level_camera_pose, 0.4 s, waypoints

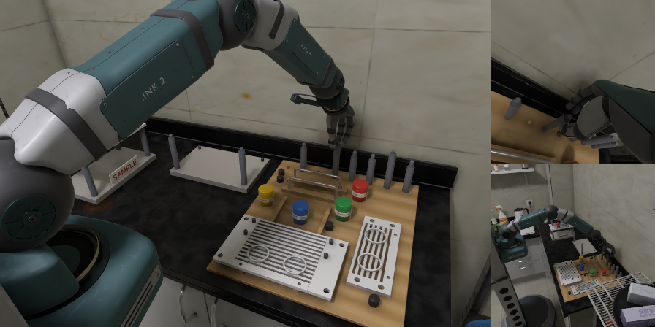R 225 473 838, 0 100 0, 66 0 75, 31, tips 15 23 124, 24 67 125, 7 70 125. Base. Camera 601, -3 53 84, 100 6 0
R556618460500600500566500575031t500500500i500500500m500500500 B500500500

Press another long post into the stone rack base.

R556622460500600500566500575020t500507499i499496500m500494499
